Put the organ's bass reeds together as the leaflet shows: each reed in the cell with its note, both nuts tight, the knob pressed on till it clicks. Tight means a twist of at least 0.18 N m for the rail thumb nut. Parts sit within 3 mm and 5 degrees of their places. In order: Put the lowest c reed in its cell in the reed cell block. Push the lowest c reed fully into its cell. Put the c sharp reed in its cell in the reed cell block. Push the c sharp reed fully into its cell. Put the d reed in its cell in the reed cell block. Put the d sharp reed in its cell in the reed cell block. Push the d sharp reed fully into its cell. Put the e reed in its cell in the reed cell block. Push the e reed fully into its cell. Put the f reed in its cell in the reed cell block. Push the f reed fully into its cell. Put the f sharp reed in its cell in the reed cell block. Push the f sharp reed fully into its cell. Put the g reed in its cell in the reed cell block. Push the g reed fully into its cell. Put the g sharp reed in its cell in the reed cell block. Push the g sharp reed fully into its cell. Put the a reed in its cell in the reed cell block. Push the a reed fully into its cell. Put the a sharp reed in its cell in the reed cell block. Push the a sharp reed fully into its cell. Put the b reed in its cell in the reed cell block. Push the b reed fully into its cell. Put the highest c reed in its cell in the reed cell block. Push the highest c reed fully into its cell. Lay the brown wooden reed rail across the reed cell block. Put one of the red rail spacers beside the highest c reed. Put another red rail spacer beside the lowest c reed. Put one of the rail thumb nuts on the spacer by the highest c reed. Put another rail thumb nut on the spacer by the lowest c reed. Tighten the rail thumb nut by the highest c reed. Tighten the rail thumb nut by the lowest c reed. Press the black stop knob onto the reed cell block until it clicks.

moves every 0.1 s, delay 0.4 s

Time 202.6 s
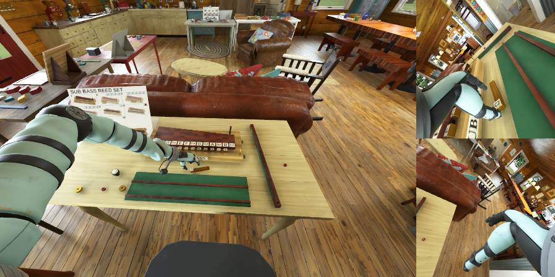C546 R621536332500600500552500585080t513490603i518589604m503590605e631522246 L482653347516599505405517472040t512495606i512422606m506463562e422554311

Lt499493501i500502501
Lt500489499i500507501
Lt500486494i500511496
Lt500488488i500512491
Lt500490488i500511487
Lt501490492i501510490
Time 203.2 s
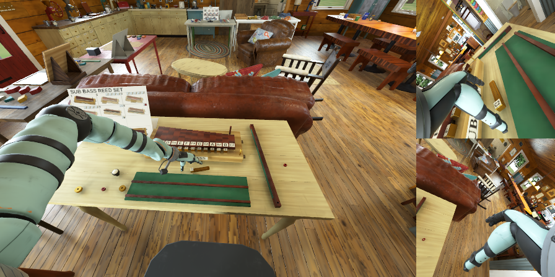C546 R621536332500600500552500585080t513490603i518589604m503590605e631522246 L482653347516599505405516472059t512509604i512412604m506463562e422554311

Lt501489496i501510495
Lt501491498i501510498
Lt500496499i500505499
Lt500499500i500504500
Li500502500
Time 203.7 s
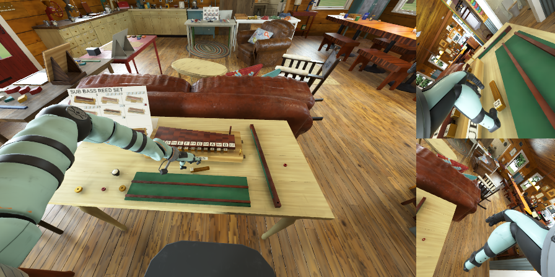C546 R621536332500600500552500585080t513490603i518589604m503590605e631522246 L482653347516599505405517472032t513491593i513430595m506463562e422554311

Lt500499500
Lt500501500
Lt500498499i500503499m500500499
L499500499t500498500i500501500m500500501
L498509499i500502500m499500500
L498518500500501500500i500499500m500500501
L499521500i500499500
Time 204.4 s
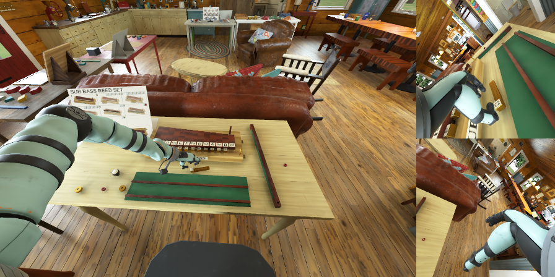C546 R621536332500600500552500585080t513490603i518589604m503590605e631522246 L482653347516599505405517472017t514482590i514441591m506463562e422554311

L499520500
L499512499
hold
hold
Lt501497500i500502500
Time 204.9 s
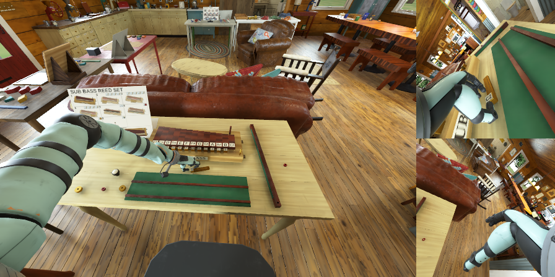C546 R621536332500600500552500585080t513490603i518589604m503590605e631522246 L481661347516599504405516473014t514480591i514442591m505463563e424561311

Lt501495500i500504500
Li500504500
Li500504500
Li500504500
Lt500499500i500505500
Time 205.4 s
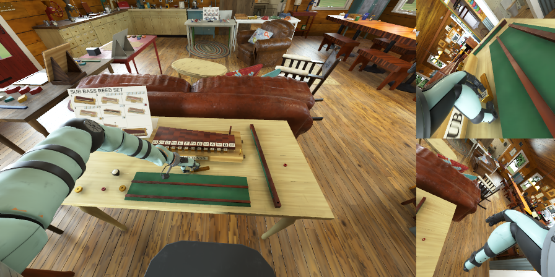C546 R621536332500600500552500585080t513490603i518589604m503590605e631522246 L481663347516599504405516473013t514478591i514443591m506463563e425564310

Lt500498500i500499500
Lt500501500i500501500
Lt500499499i500503499m500500499
Lt500496497i501506497m500500497
Lt500494497i501507497
Lm500500497
Lt501494498i501506498m500500497
hold
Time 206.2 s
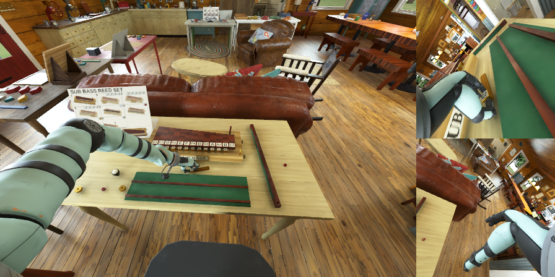C546 R621536332500600500552500585080t513490603i518589604m503590605e631522247 L481663347516599505405516473007t514475591i515448592m506463562e425564310

Lt501493497m500500497
L499497499i501507497
L499487499
L500474499m500500498
L501461499500498499500
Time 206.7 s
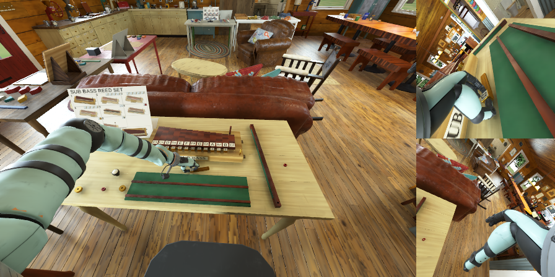C546 R621536332500600500552500585080t513490603i518589604m503590605e631522246 L481663347516599505405516473005t514474590i515449591m506463558e425564310

L505454497500496499500
L513465495500490499500m500499498
L522482494499484500500
L524493493499483500500
L522497494500482500500e479561479
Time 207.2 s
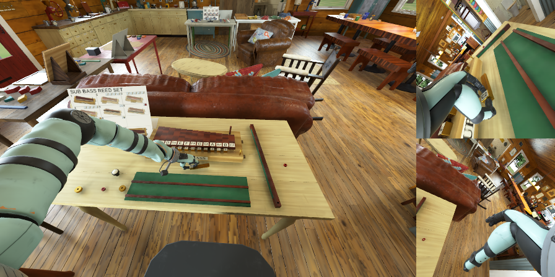C546 R621536332500600500552500585080t513490603i518589604m503590605e631522246 L481656347516599505405516472005t514474590i515449592m506463555e421555310

L520498496501481499500
L522499495501481499500
L524499494501481500500
L525499494501481500500
L525499494501480499500
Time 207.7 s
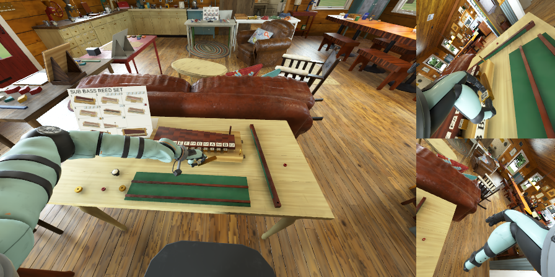C546 R621536332500600500552500585080t513490603i518589604m503590605e631522247 L493643345513599508417515447006t514474590i515450592m506462553e409568303

L525499494502480499500
L525500494502481500500
L524500494501482500500
L524500493500482500500e538519494
L525499493501481500500e542517493
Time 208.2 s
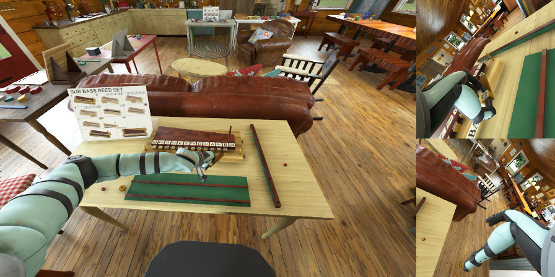C546 R621536332500600500552500585080t513490603i518589604m503590605e631522247 L505643343510599512441516421006t514474590i515450592m506462553e417589298

L526499493501481500500e544517490
L526500493501481500500e545515488
L524501495501482500500
L521502498501485500500
L514506504501490500500
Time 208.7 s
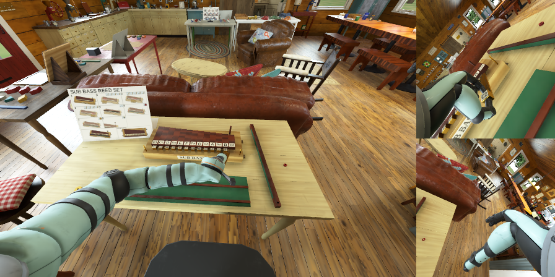C546 R621536332500600500552500585080t513490603i518589604m503590605e631522247 L517644341505599515469516406006t514474590i515450592m506462553e437601295

L508509509501495500500
L503507508
L500502504
hold
L500499499
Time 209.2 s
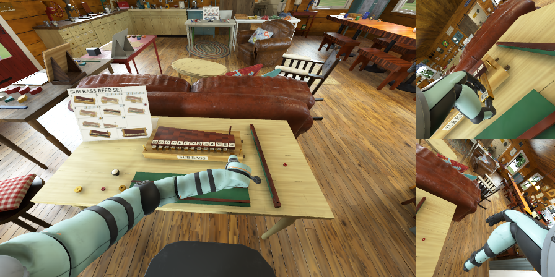C546 R621536332500600500552500585080t513490603i518589604m503590605e631522247 L529646341499599516502516401006t514474590i515450592m506462553e457605290

hold
hold
L500500505498498500500
L500502512496498500500
L500501513496499500500
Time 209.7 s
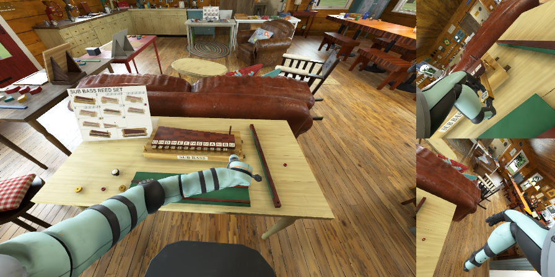C546 R621536332500600500552500585080t513490603i518589604m503590605e631522247 L531648343499599517503517401006t514474590i515450592m506462553e460604290

L500499512
L500499509
L499498505
L499498501
hold
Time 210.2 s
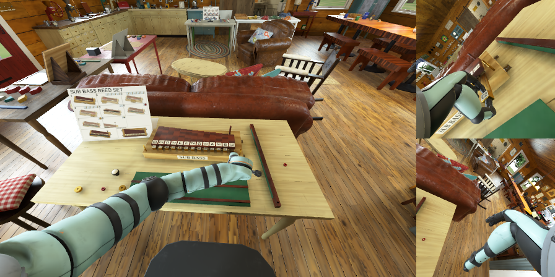C546 R621536332500600500552500585080t513490603i518589604m503590605e631522247 L531649348498599512505512401006t514474590i515450592m506462553e462601292

hold
L500498505501500500500e503493505
L500498512502500500500e505487509
L500498514502500499500e506485509
L499498513t501495498i501505497e506487507
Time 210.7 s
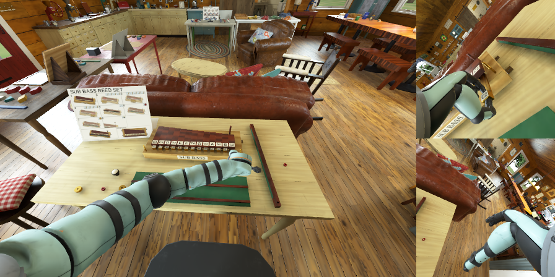C546 R621536332500600500552500585080t513490603i518589604m503590605e631522247 L531650351498599512505512401006t514474590i515450592m506462553e464600293

L499497508501500500500t500498499i500502499
L499497502502500500500t500501500i500499500
L500496499505501500500t500501500
L500495499508502500500t500502500i500498500
L499495500511503499500t500503500i500498500
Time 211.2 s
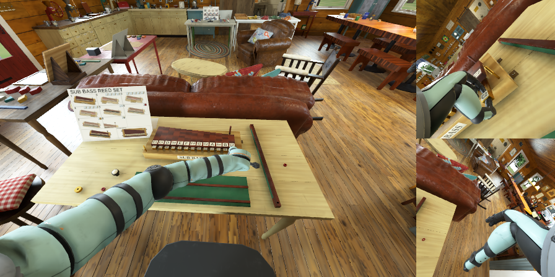C546 R621536332500600500552500585080t513490603i518589604m503590605e631522247 L531650357499599514505514401006t515474590i515450592m506462553e466594296

L499495500513504499500t499506500i499493499m500500501
L499495500513503500500t499509499i499488499m500501505
L499495501513503500500t499510501i499489500m500502506
L500495502513503500500t499506500i499493500m500501506
L500495504511503500500m500500505
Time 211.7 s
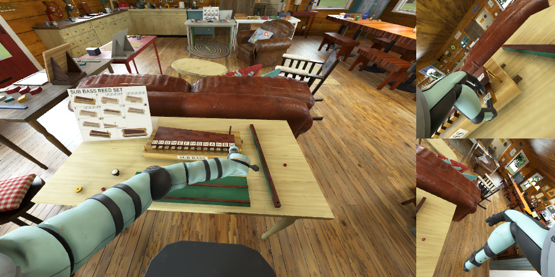C546 R621536332500600500552500585080t513490603i518589604m503590605e631522247 L532648358500596528502528404010t514477590i515447592m506462553e464595296

L500496512507502499500
L500498520
L500498522e515486505
L500498520e516484506
L499498516e513487504
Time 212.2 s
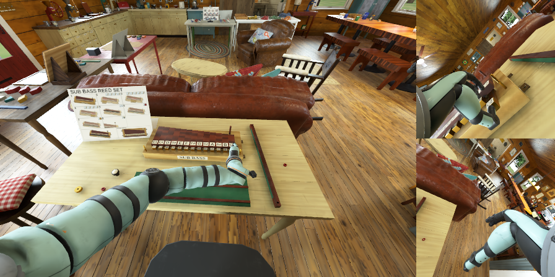C546 R621536332500600500552500585080t513490603i518589604m503590605e631522247 L532646360501588547497547412025t513487591i513435591m506464560e462597296

L499497509t501500500m500500501e510492502
L499497503500500500500
Lt501499500
hold
Lt501498499
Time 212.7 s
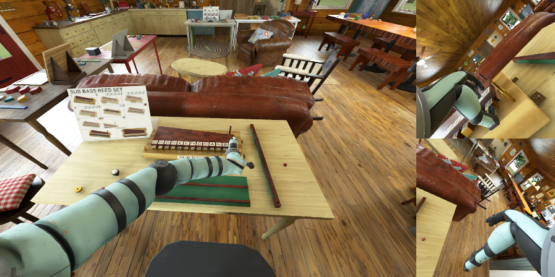C546 R621536332500600500552500585080t513490603i518589604m503590605e631522247 L533646371502587549497550413026t513487590i513435591m506463562e469591298

L499498498
L497495487t501497499
L494490475t501498499
L483481468t499500500
L472473468e454507507
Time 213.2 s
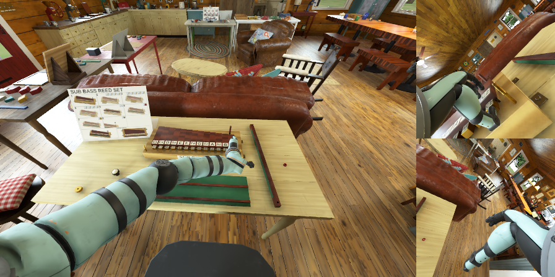C546 R621536332500600500552500585080t513490603i518589604m503590605e631522247 L533646373502587549497549413027t513488591i513435591m506463563e470590298

L464468476e452501507
L458467485e452498505
L455469490499500501500e453495502
L454470491498500501500t500502500i500498500e453492500
L453472492497499501500e454489497
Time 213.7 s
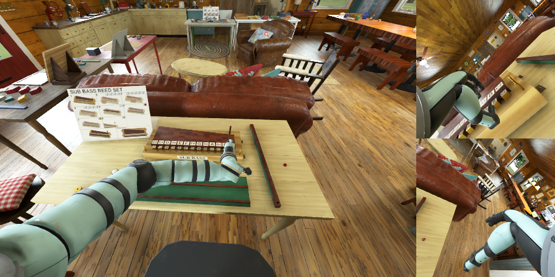C546 R621536332500600500552500585080t513490603i518589604m503590605e631522247 L524637359503587550496550413025t513487590i513435591m506463563e453594300

L450475492496499501500e453486495
L449478493495500500500e452482493
L448480494494500500500e452479490
L447480494493499501500e453475487
L447481494493499501500e455471483
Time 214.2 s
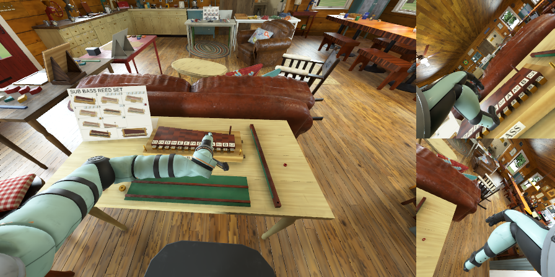C546 R621536332500600500552500585080t513490603i518589604m503590605e631522247 L500621353502589546496546411027t513488590i513433591m506463563e426590301

L448481494493500501500e456467480
L448480493493500501500e458464476
L448481493493500501500e460462471
L448480494493500501500e465460468
L447480494493499500500e470460465
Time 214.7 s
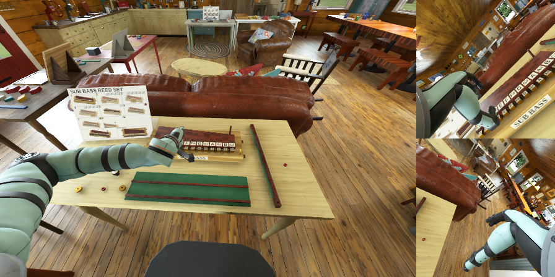C546 R621536332500600500552500585080t513490603i518589604m503590605e631522247 L472611350502593536496536407028t513488590i513433591m506463563e400578294

L448481494493499500500e476460464
L449481494493500501500
L449481494493500501500
L449481494494500500500
L450481494494500500500
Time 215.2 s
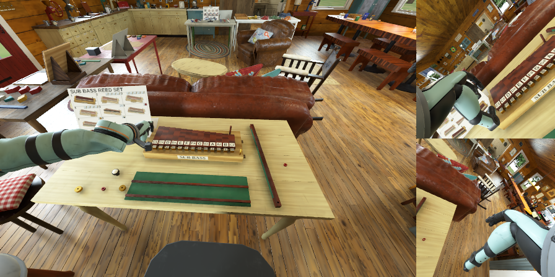C546 R621536332500600500552500585080t513490603i518589604m503590605e631522247 L444601346501597523496523403028t513488590i513433591m506463563e380556277

L456484495494500501500
L465487496495500501500
L481492497
L494496499
hold
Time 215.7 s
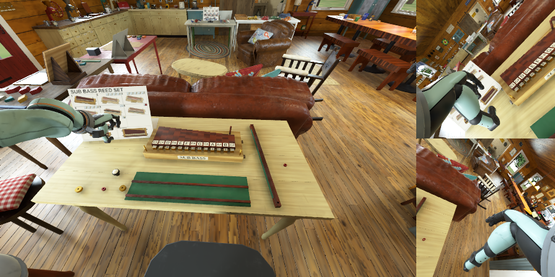C546 R621536332500600500552500585080t513490603i518589604m503590605e632522247 L416592343501599512496512401028t513488590i513433591m506463563e373537257

hold
hold
L500499498
R500500499 L500502498
R500507499e501511503 L500508499e500509502
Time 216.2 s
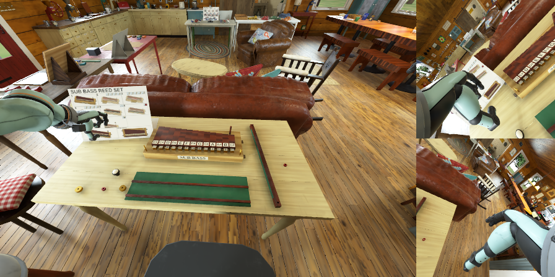C546 R621536332500600500552500585080t513490603i518589604m503590605e632522247 L409590342500600508496508400028t513488590i513433591m506463563e373532251

R500515500e501521505 L500515500499500500500e500517502
R500522501e501527506 L500522500e500522502
R500526501e502528504 L500525501e500522502
R500525499499500500500e502526502 L500525500e500520502
R500520498e501523503 L500520498e501516501
R500518498e501523503 L500517497e502514501
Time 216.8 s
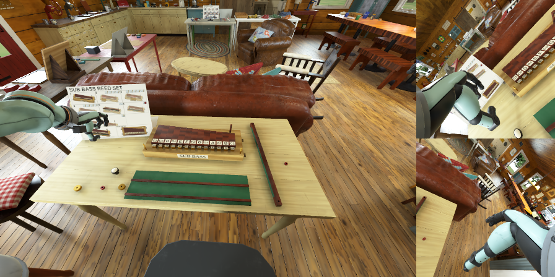C547 R621537331500600500552500585080t513490603i518589604m503590605e632523247 L409590341500600507496507400028t513488590i513433591m506463563e373533251

R500519498e502524503 L500518498e502515502
R500517498e501523503 L500517499e502513502
R500515498e501522502 L500516499e504510501
R499512497501500500500e501523504 L500512498e506506500
R499504497e501517504 Le506501499
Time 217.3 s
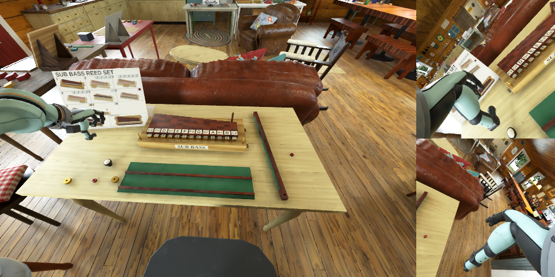C549 R621537326500600499552501585080t513490603i518589604m503590605e633525242 L409591336500600507496507400028t513488590i513433591m506463563e373530246

R501498497 L500498498501500500500
hold
hold
hold
hold
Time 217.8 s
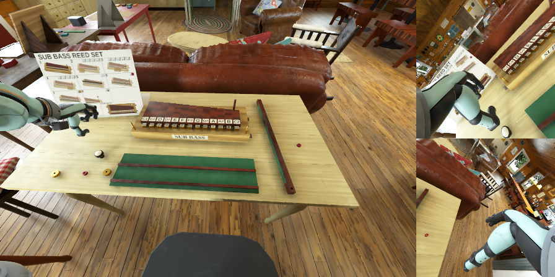C552 R621533319500600500552500585080t513490603i518589604m503590605e633523237 L409586329500600507496507400028t513488590i513433591m506463563e375520239

B505499500
R500500499 B518497500
B531495500
B535494500
B530495500
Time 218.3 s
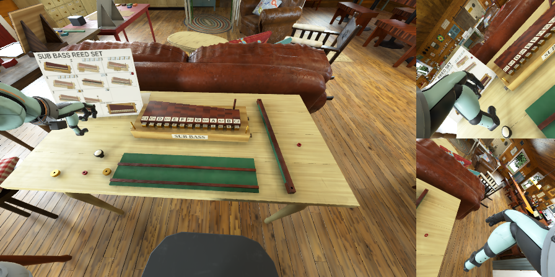C552 R621532319500600500552500585080t513490603i518589604m503590605e633523237 L408586329500600508496508400028t513488590i513433591m506463563e375520239

B517498500
hold
hold
hold
hold
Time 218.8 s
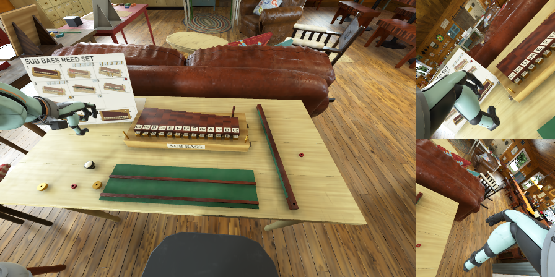C552 R621533319500600499552501585080t513490603i518589604m503590605e632523235 L408586328500600507496507400028t513488590i513433591m506463563e375520237

hold
hold
hold
hold
hold
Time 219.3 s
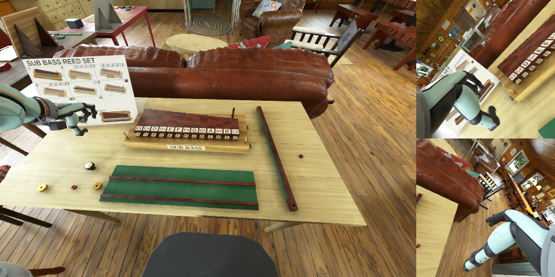C552 R621532319500600501552499585080t513490603i518589604m503590605e633523239 L408585329500600509496509400028t513488590i513433591m506463563e376520241

hold
hold
Ri501500500
Ri502500500m501500500
Rm502500500
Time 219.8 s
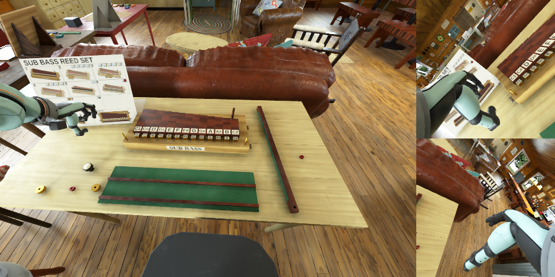C552 R621532319500600500552500585080t513490603i518589604m503590605e633523237 L408586329500600508496508400028t513488590i513433591m506463563e375520239

hold
hold
hold
hold
hold
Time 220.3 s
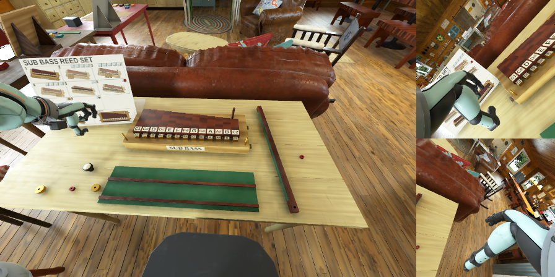C552 R621532319500600500552500585080t513490603i519589604m504590605e633523237 L408586329500600508496508400028t513488590i513433591m506463563e375520239

R499499499
R497501501500501502500
R495506504500502506500
R492510507500503509500
R488514509499504512500
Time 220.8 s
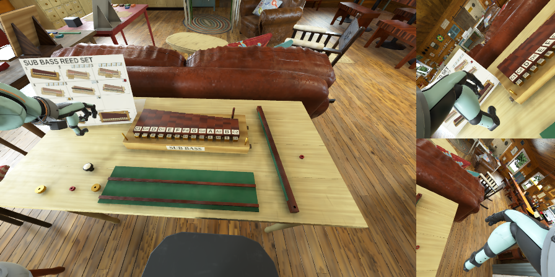C552 R621532319500600500552500585080t513490603i520589604m505590605e633523237 L408586329500600508496508400028t513488590i513433591m506463563e375520239

R484518511498505515500
R482522513498507519500
R479526515497510522500
R476528515495513525500
R474531515493516529500
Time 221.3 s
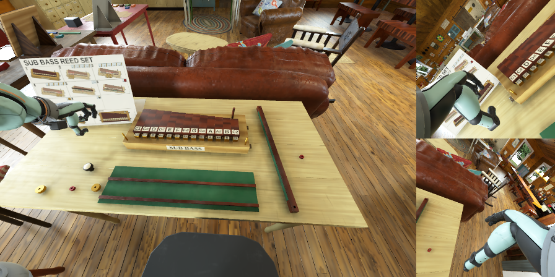C552 R617537322487599499555508583080t513490603i520589604m505590605e633524240 L408586329500600508496508400028t513488590i513433591m506463563e375520239

R473534515491519532500
R472536515488522535500
R473537515484526538500
R475538514479530540500
R477539513474533543500
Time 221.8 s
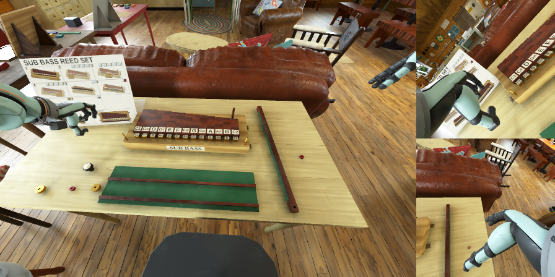C552 R603552331445583498561542567080t513490603i520589604m505590605e633530247 L408586329500600508496508400028t513488590i513433591m506463563e375520239

R480539512469536546500
R481537513465537550500
R480529514463535552500e496543499
R479515515466529551500e494535501
R477500517473523548500e493529503
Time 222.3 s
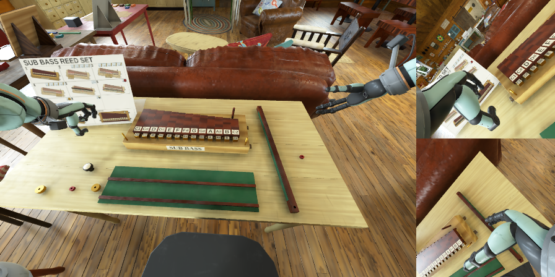C552 R587572340406528520531594514080t513490603i520589604m505590605e633547254 L408586329500600508496508400028t513488590i513433591m506463563e375520239

R475490519478519544500e492522506
R475484521481516541500e491516510
R476484522481514538500e490512513
R477491521477513535500e490510514
R476501519473512532500e490509514
